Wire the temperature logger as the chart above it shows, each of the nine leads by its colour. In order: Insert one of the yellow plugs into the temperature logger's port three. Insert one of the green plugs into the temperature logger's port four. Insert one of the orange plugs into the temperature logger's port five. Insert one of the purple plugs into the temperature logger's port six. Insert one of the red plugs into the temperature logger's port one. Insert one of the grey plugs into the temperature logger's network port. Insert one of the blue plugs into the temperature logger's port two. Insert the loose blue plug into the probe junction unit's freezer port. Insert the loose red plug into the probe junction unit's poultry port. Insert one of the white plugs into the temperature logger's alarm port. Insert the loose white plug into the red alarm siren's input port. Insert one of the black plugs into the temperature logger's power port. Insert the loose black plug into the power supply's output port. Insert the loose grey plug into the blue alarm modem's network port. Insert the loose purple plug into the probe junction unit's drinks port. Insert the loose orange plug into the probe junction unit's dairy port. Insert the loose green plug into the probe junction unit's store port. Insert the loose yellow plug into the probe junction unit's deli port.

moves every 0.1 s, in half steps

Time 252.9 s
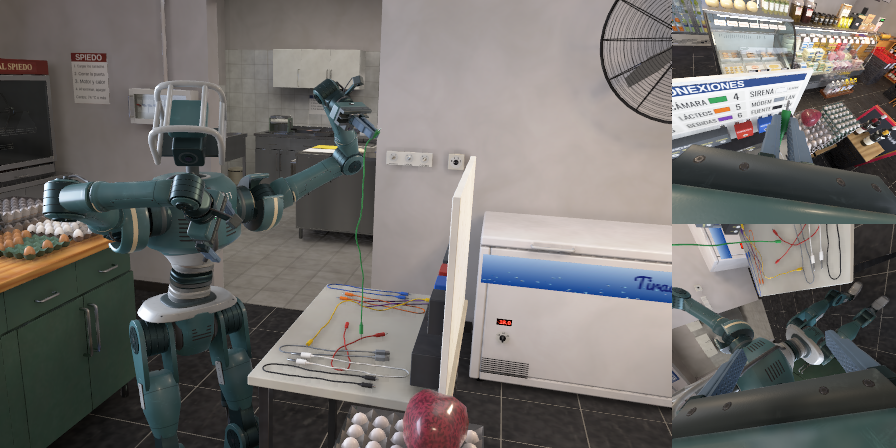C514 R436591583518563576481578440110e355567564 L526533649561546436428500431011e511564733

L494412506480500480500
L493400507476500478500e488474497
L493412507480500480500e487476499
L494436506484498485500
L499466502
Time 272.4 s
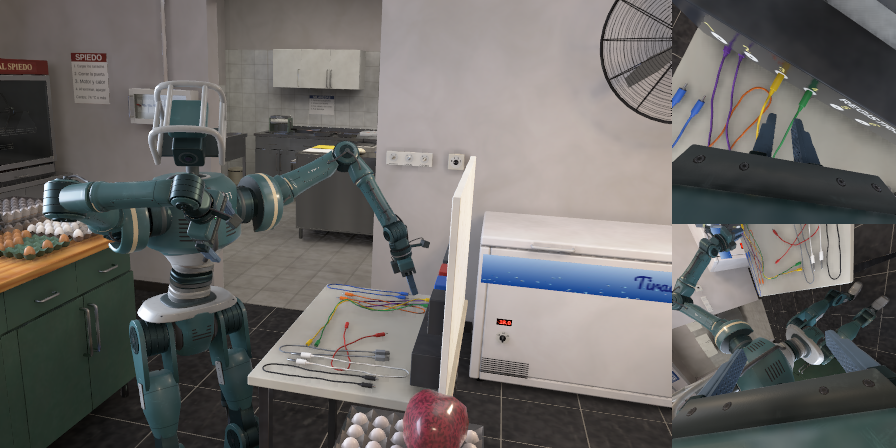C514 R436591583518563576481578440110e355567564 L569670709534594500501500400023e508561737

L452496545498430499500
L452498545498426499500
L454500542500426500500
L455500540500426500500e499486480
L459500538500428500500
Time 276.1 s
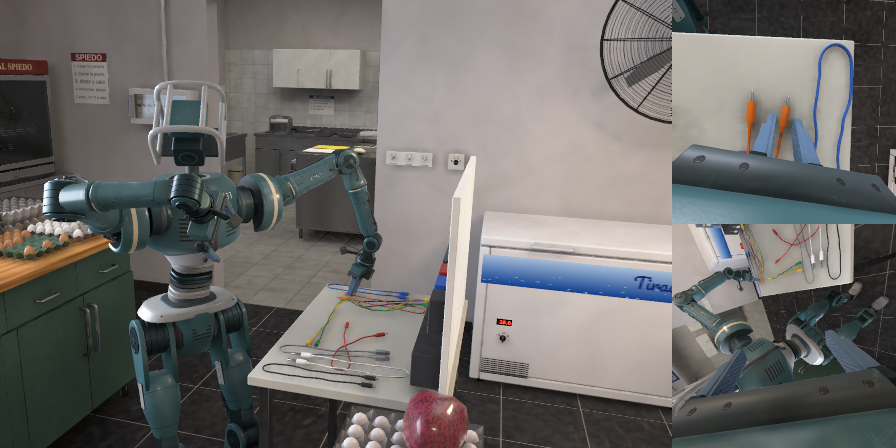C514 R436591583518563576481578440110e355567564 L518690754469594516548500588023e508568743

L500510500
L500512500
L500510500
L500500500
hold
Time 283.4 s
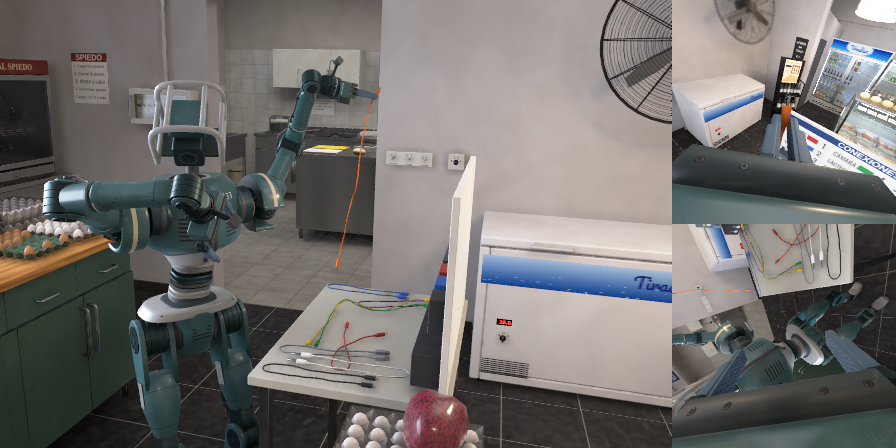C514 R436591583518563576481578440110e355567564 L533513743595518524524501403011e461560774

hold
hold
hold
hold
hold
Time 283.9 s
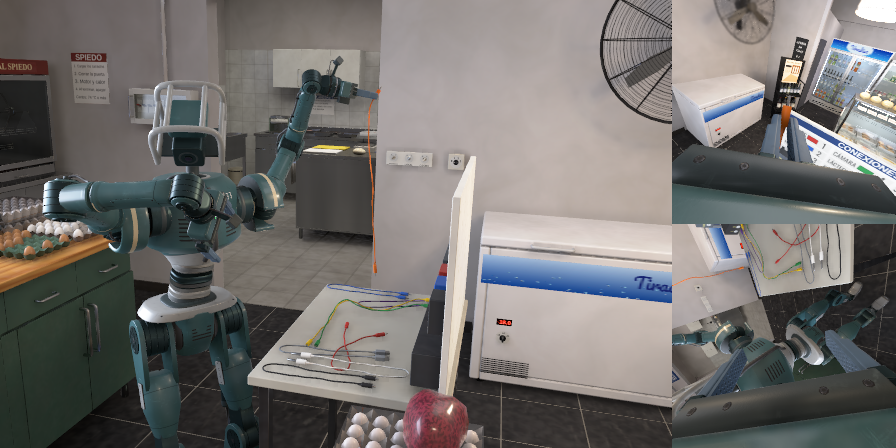C514 R436591583518563576481578440110e355567564 L533513743595518524524501403011e461560774

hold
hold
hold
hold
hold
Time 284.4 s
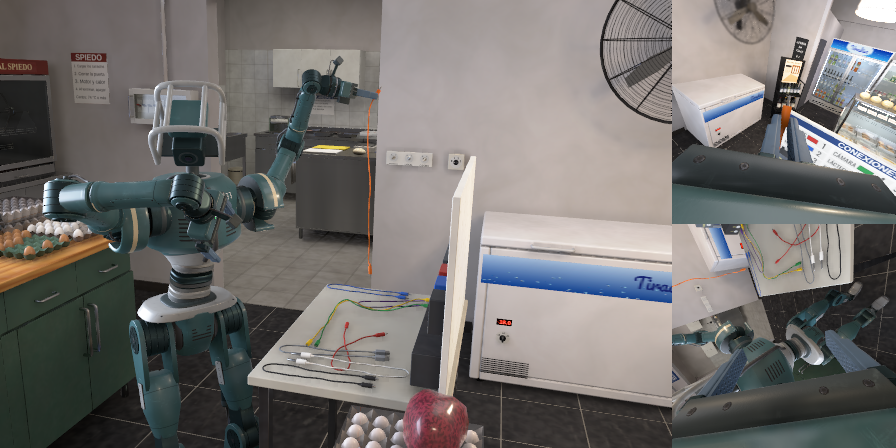C514 R436591583518563576481578440110e355567564 L533513743595518524524501403011e461560774

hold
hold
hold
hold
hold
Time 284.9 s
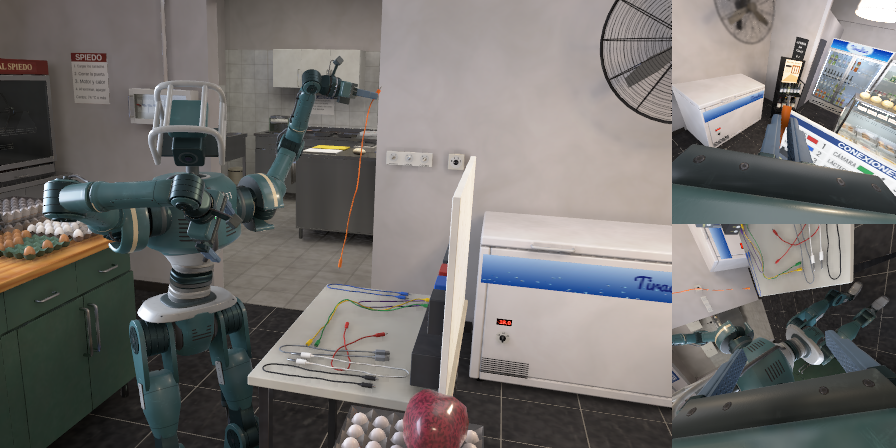C514 R436591583518563576481578440110e355567564 L533513743595518524524501403011e461560774

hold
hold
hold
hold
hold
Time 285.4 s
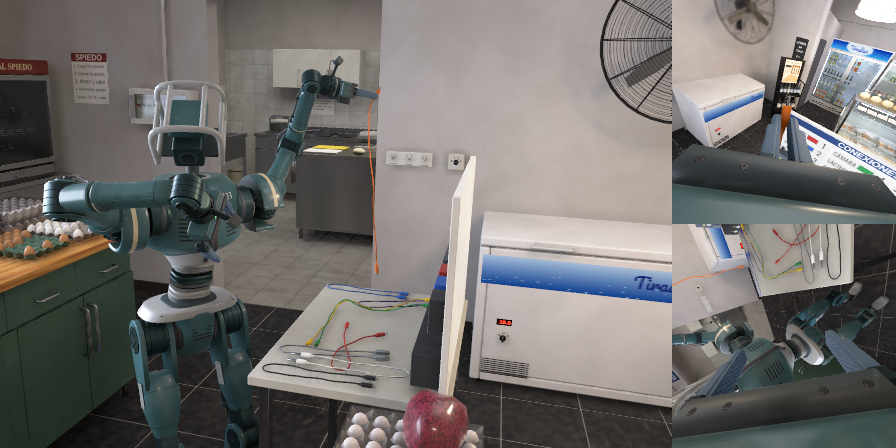C514 R436591583518563576481578440110e355567564 L533513743595518524524501403011e461560774

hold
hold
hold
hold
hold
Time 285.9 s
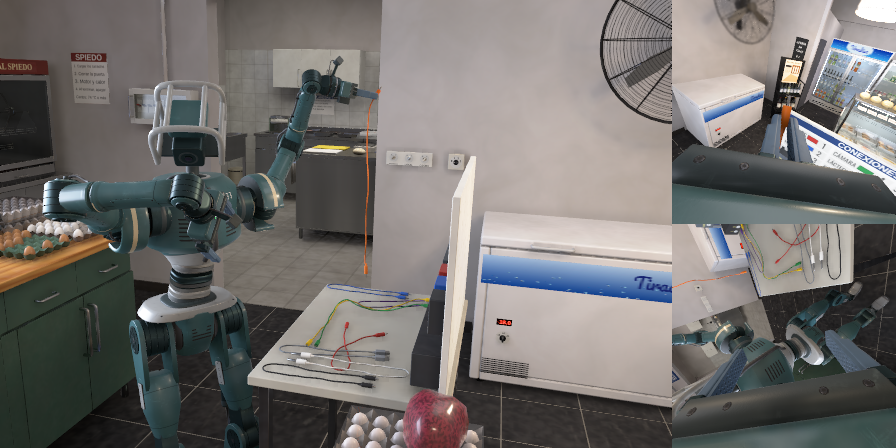C514 R436591583518563576481578440110e355567564 L533513743595518524524501403011e461560774

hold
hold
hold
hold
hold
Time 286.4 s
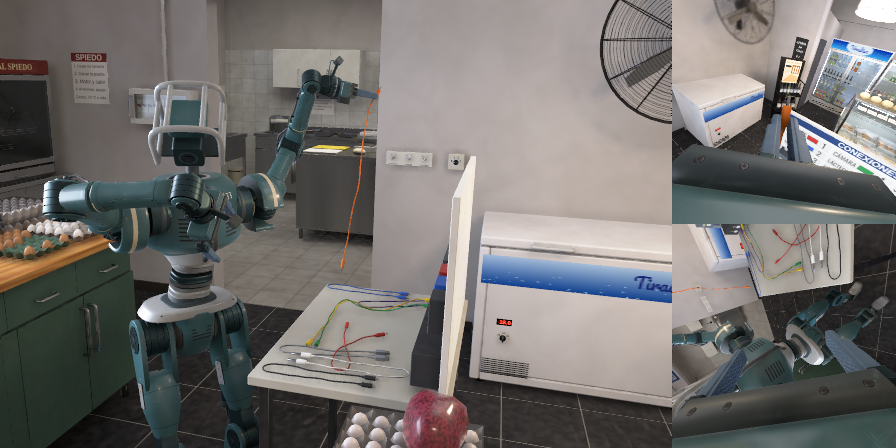C514 R436591583518563576481578440110e355567564 L533513743595518524524501403011e461560774

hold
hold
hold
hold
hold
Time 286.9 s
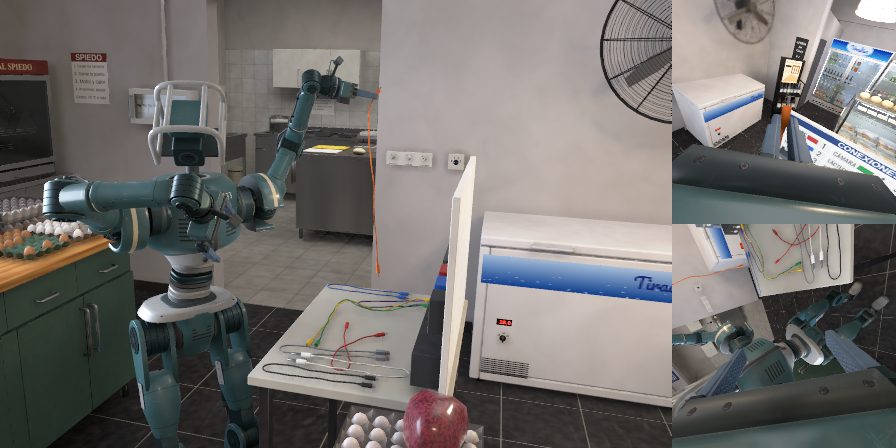C514 R436591583518563576481578440110e355567564 L533513743595518524524501403011e461560774

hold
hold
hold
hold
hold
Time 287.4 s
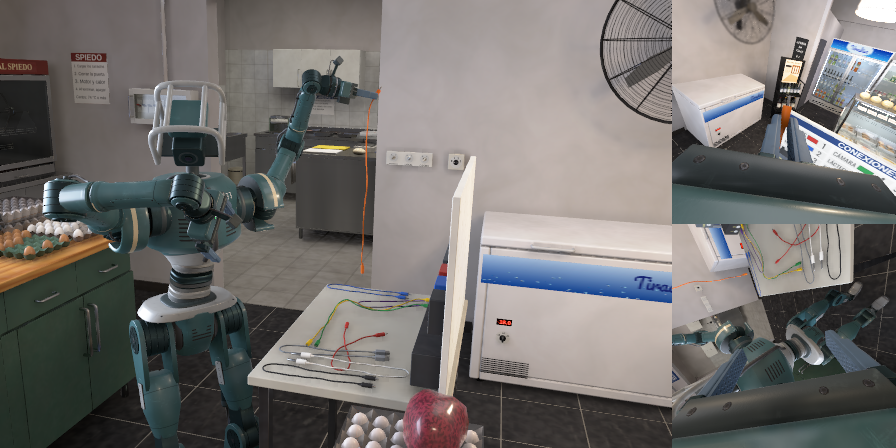C514 R436591583518563576481578440110e355567564 L533513743595518524524501403011e461560774

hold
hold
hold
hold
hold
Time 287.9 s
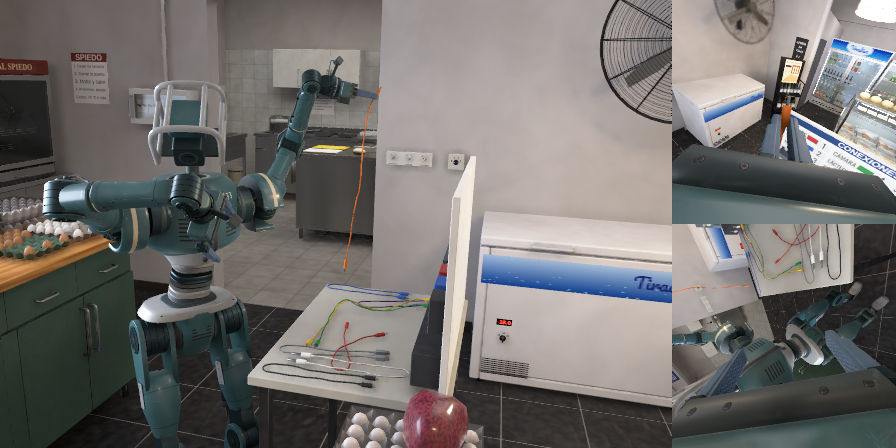C514 R436591583518563576481578440110e355567564 L533513743595518524524501403011e461560774

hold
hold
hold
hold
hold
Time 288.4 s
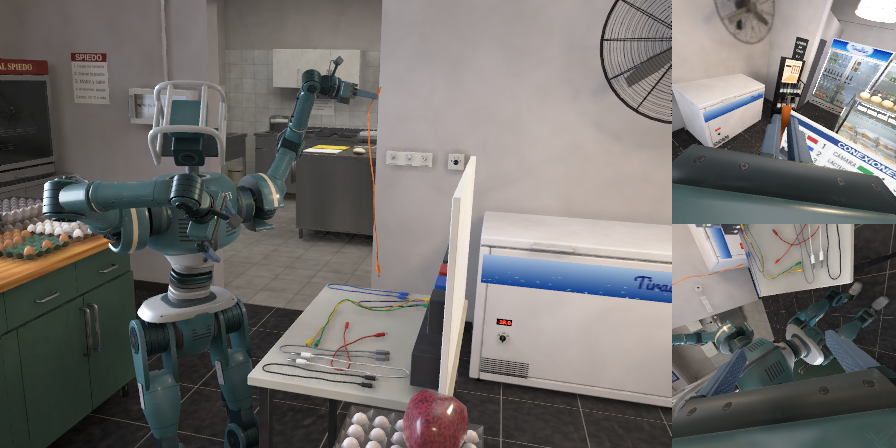C514 R436591583518563576481578440110e355567564 L533513743595518524524501403011e461560774

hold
L495502492497502501500
L489506484
L484508473499502502500
L481510466500504504500
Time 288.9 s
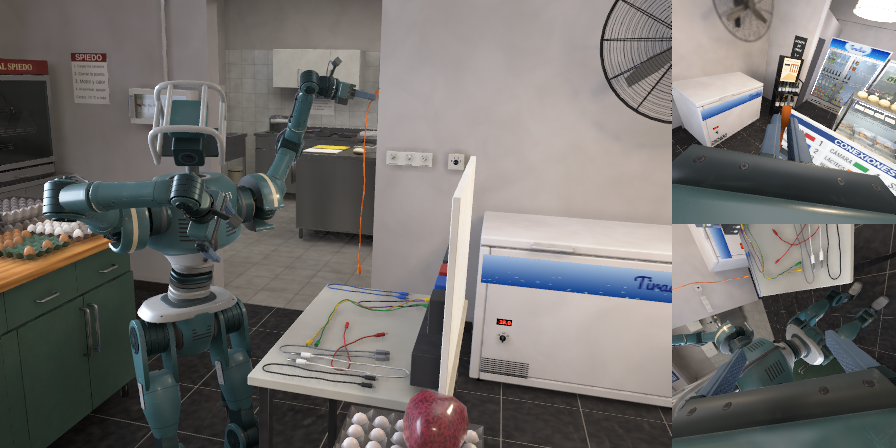C514 R436591583518563576481578440110e355567564 L531514739596519522523500403011e461559774

L476514456500506504500
L471516446500508504500
L465518437498508506500
L461522427497512508500
L455526419499514509500
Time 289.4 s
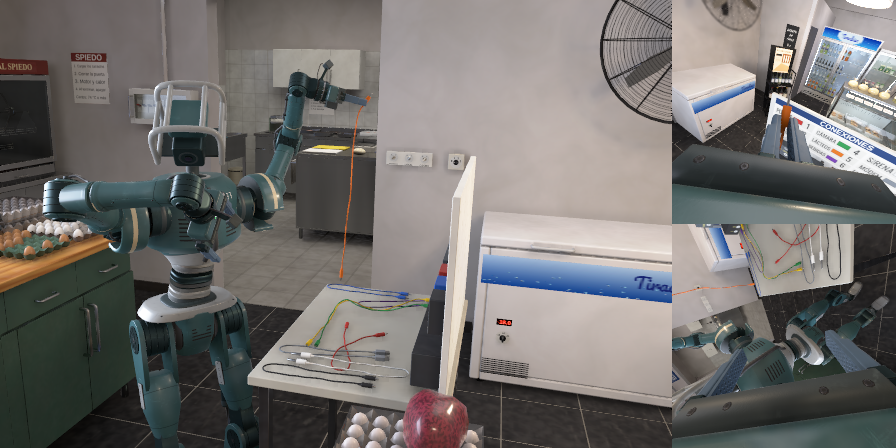C514 R436591583518563576481578440110e355567564 L523518724596524515516499401011e460555772

L451528409499516509500
L448528403499518509500e512468474
L447528402499520509500e516468472
L448530400500522512500
L447530402500522512500e505460463
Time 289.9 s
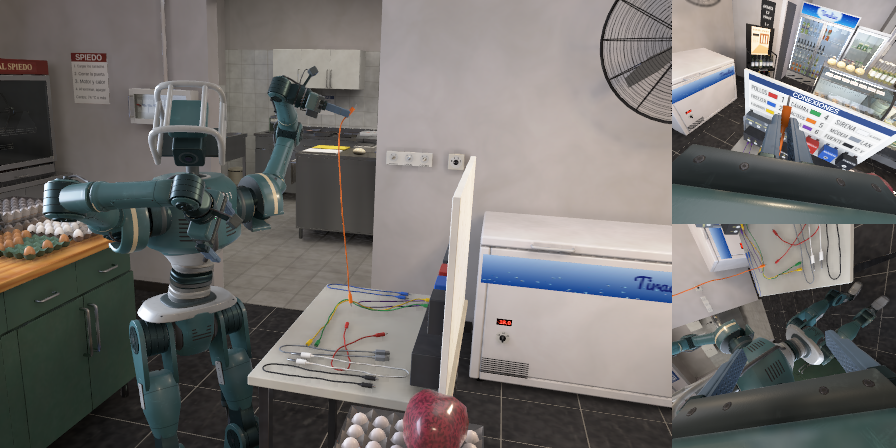C514 R436591583518563576481578440110e355567564 L509526699595532499499500400011e460545764

L447528404499520509500e513462461
L451528409500520507500e494462461
L456524417502518508500e481462464
L459520426500514507500e488466464
L465522437500512507500e507474464
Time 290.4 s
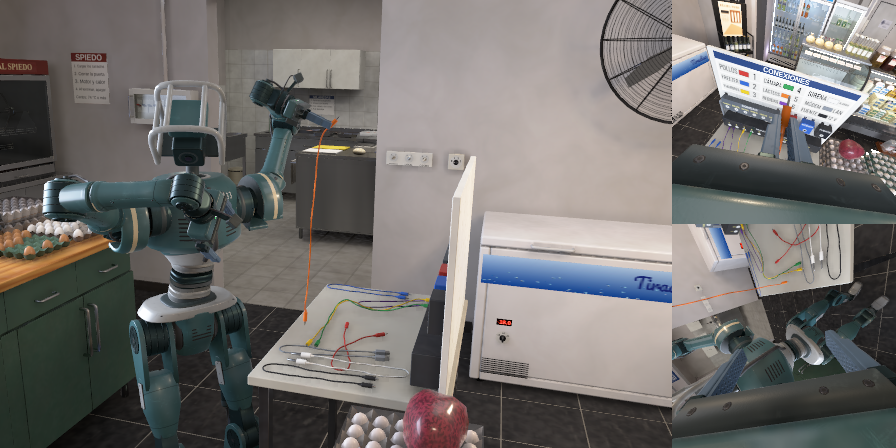C514 R436591583518563576481578440110e355567564 L496533676591539485484500401011e459535754

L472524451500510507500e518482469
L482526469501508510500e517490480
L488532485502506511500e514498493
L495542504503506514500
L502556523504508517500
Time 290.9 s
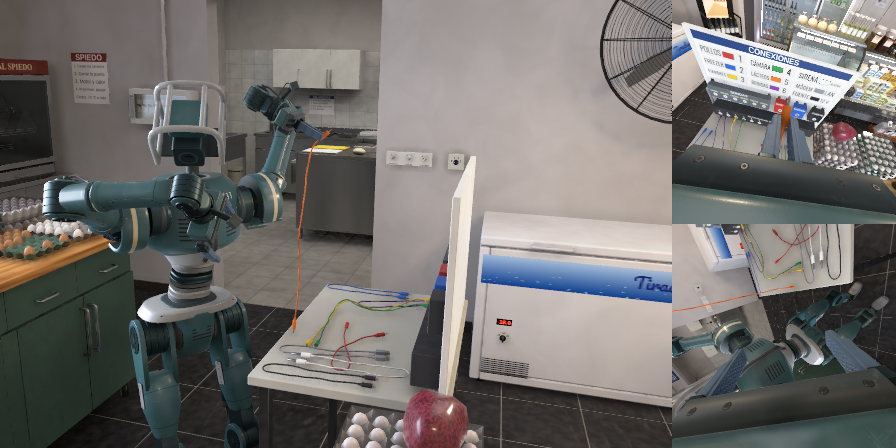C514 R436591583518563576481578440110e355567564 L491542669585548479477500403011e463534751

L512576548505508522500
L521596568508506529500
L529606573510504533500
L537608572510500533500e557598551
L545596563509498530500e555602540
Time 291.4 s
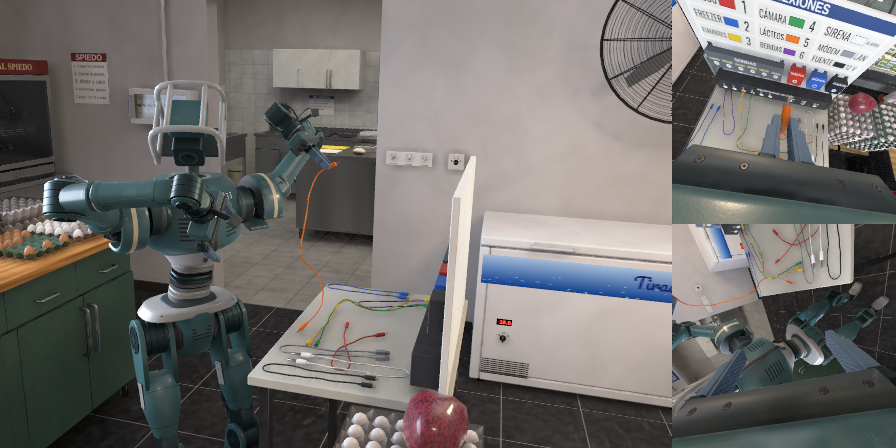C514 R436591583518563576481578440110e355567564 L497566685570568479472499404011e479555764

L551580557508498524500
L554570553508498522500e585624498
L545560545505498518500e556608498
L531548537506500513500e510572514
L523540534505498510500e467536533
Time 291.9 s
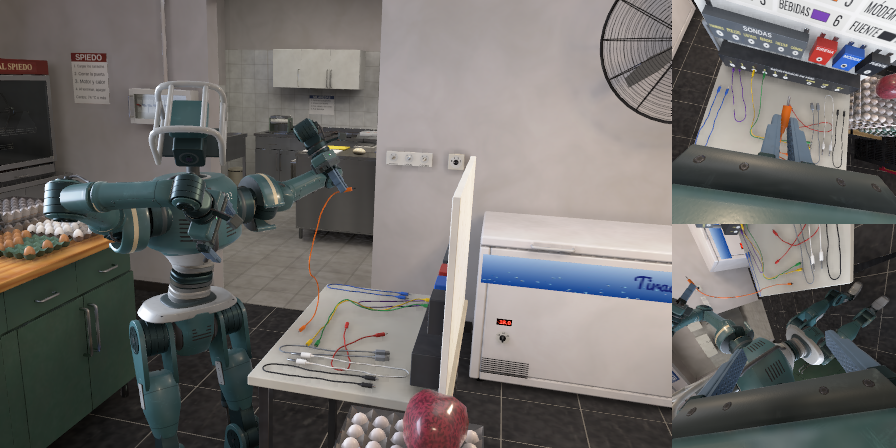C514 R436591583518563576481578440110e355567564 L509583696557580482471499404011e493582767

L523540534504498512500e437518550
L523542534504500512500e424504548
L526552538503500514500e409498549
L531576548504498517500e397496546
L536598559505498518500
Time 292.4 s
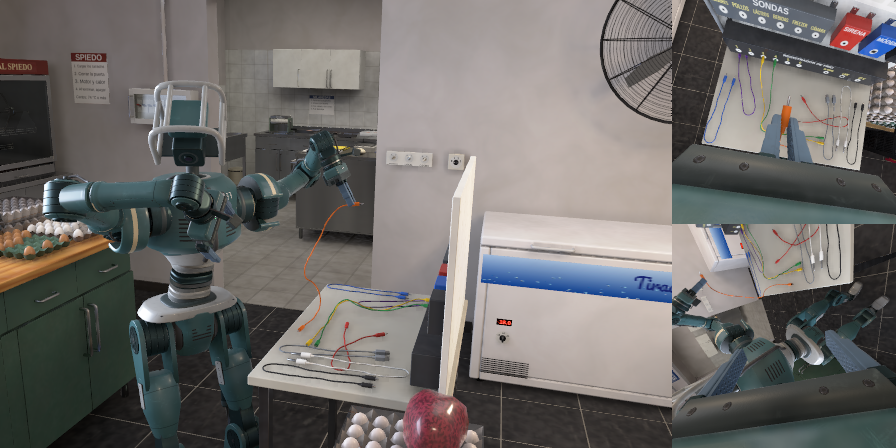C514 R436591583518563576481578440110e355567564 L516599707545588486472500404011e472584779

L535606556505500515500e437530524
L537608545502500511500e457532515
L542608531501500506500e470520509
L544608516e492510502
L552608500e520498494
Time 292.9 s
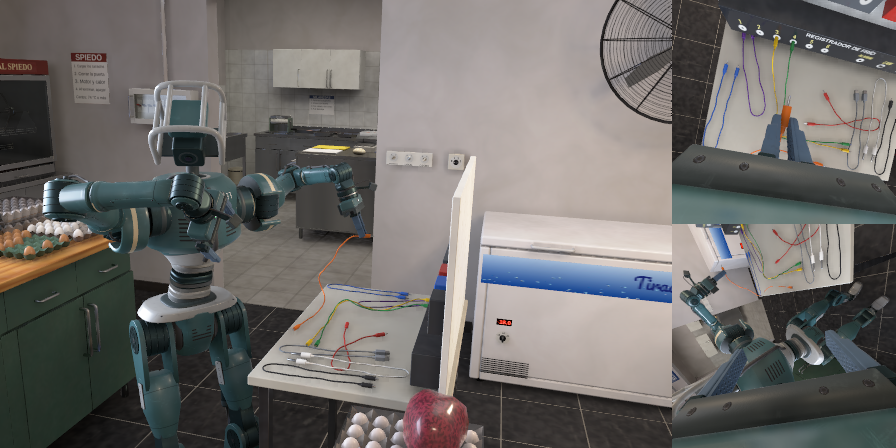C514 R436591583518563576481578440110e355567564 L527627717537592488472499404011e461590783

L561610482e553490484
L567608467
L570602454
L571600446
L572602439
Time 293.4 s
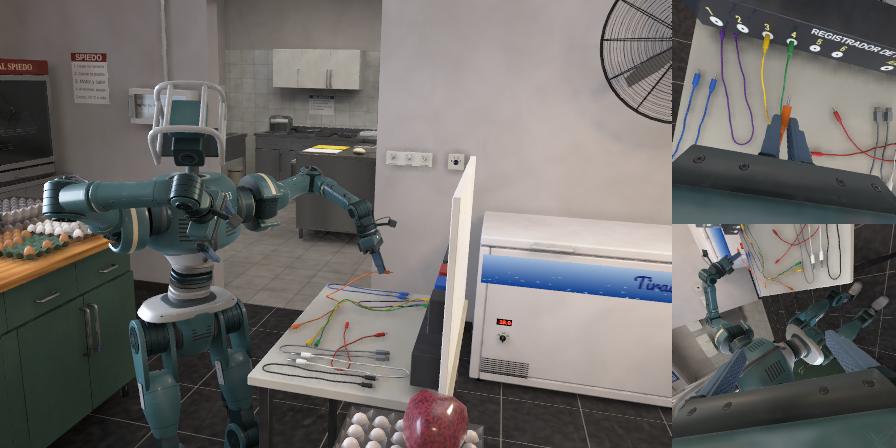C514 R436591583518563576481578440110e355567564 L542653710537592488472499404011e482590775

L574598436
L577588435
L580572435
L575554443501500498500
L560532458
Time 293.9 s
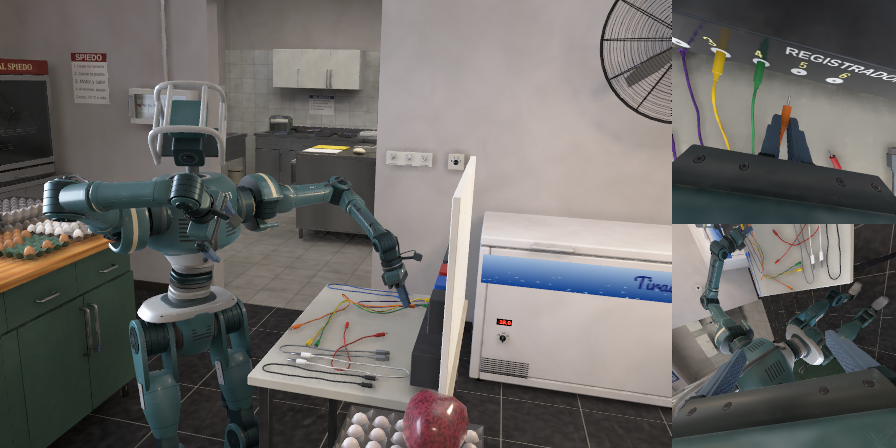C514 R436591583518563576481578440110e355567564 L564677693537592489472500404011e505596757

L541514477
L522504488
L509500494
hold
L501500498
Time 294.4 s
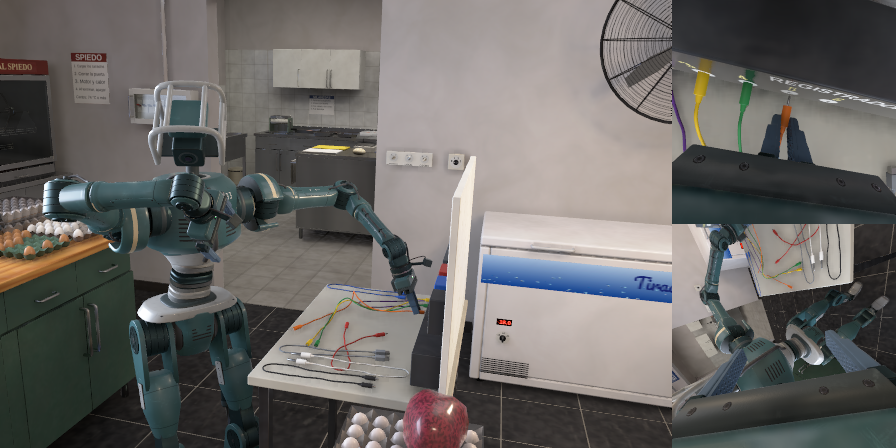C514 R436591583518563576481578440110e355567564 L569679689538592489472500404011e509598752

hold
hold
hold
L500498500501500503500
L502496501501500506500
L507496500501500506500
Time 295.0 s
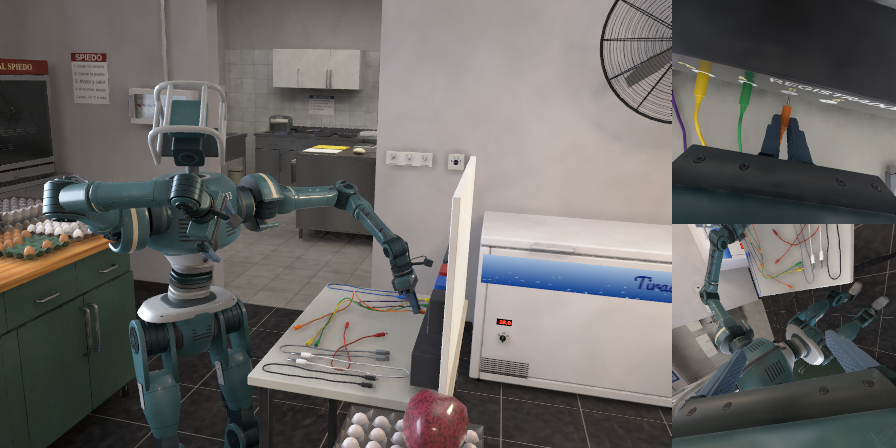C514 R436591583518563576481578440110e355567564 L570679689536593489472500404011e509598751

L510500499
L511500498
L511500498
L513500494499500497500
L516500494
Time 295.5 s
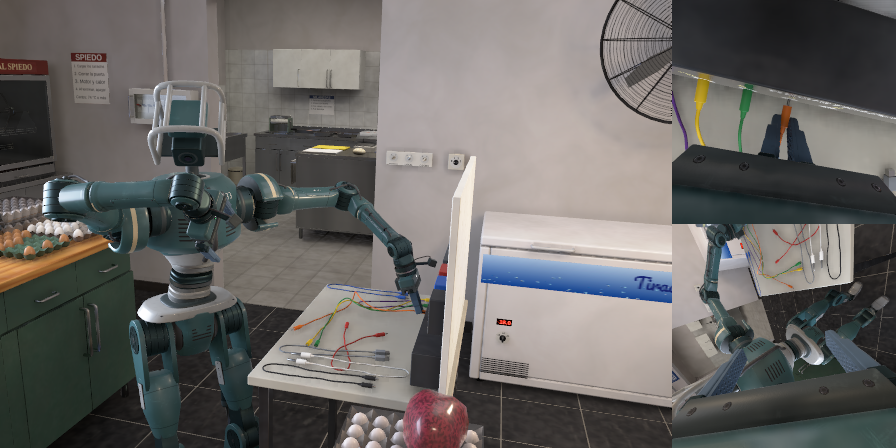C514 R435591583518563576481578440110e355567564 L572679689534593490472500404011e510598750

L519500493498500496500
L518500495498500496500
L523498494497500493500
L527498491
L530498491498500492500
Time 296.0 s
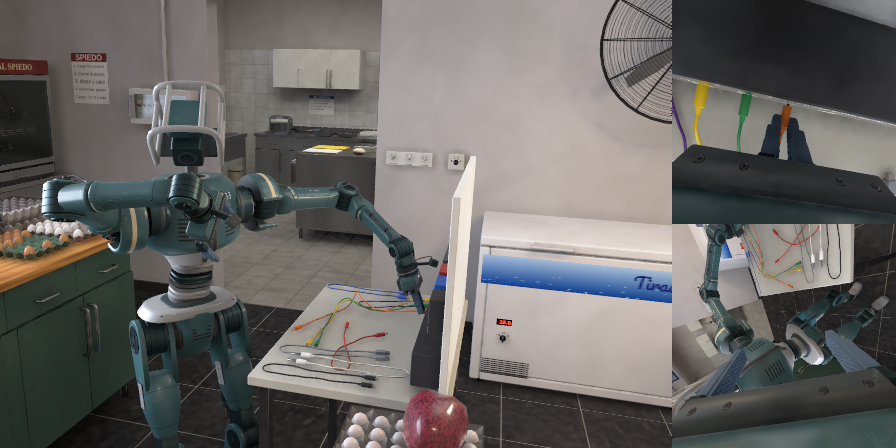C514 R435591584518563576481578440110e355567564 L574679689535593489472500404011e511599749

L528498490497500491500
L526498493
L522498492497500493500
L515498495498500496500
L510498495498500499500
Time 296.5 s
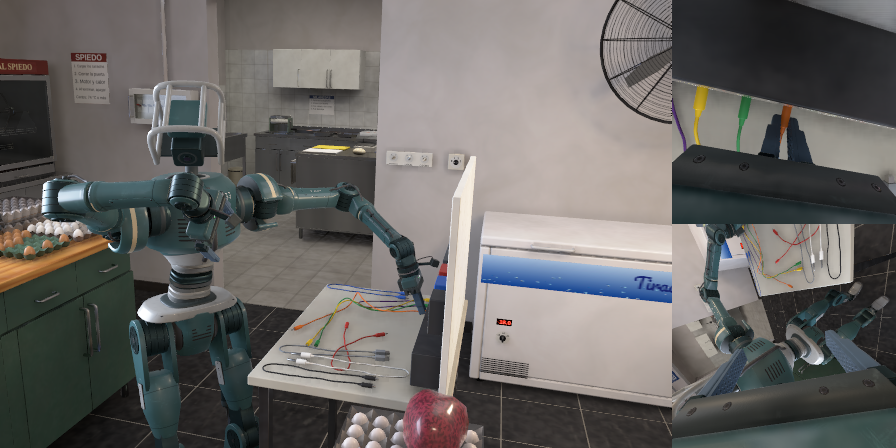C514 R435591584518563576481578440110e355567564 L574679689535593490472500404011e511599748

L505500496498500499500
L504500498498500499500
hold
hold
L500500500500500500500
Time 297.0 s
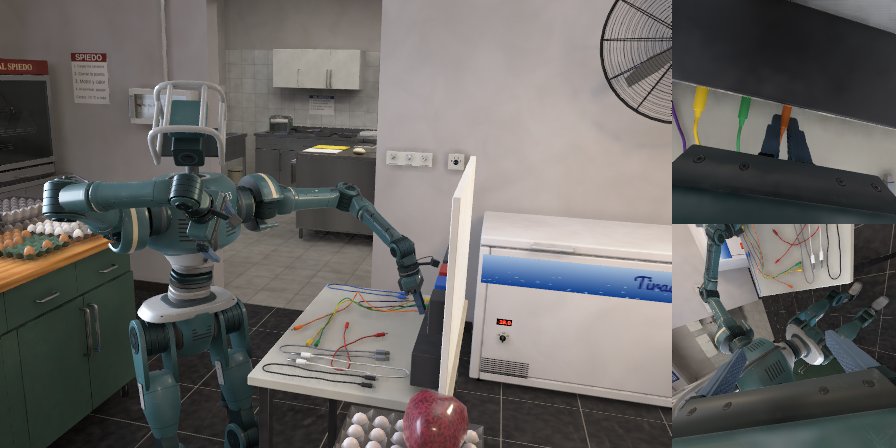C514 R436591583518563576481578440110e355567564 L574679689535593490472499404011e511599749

hold
hold
hold
L500500500500500500512
hold
hold
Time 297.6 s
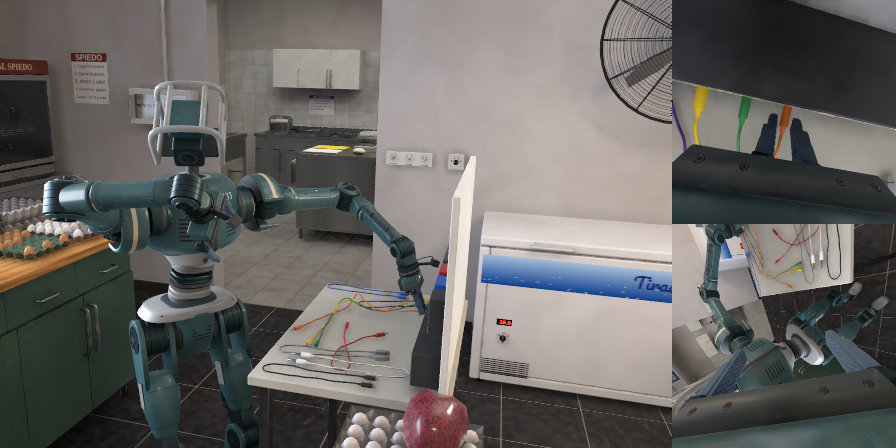C514 R436591583518563576481578440110e355567564 L574679689535593490472500404023e511599749

hold
hold
hold
L493480507
L483462522500498500500
L469456559501490506500
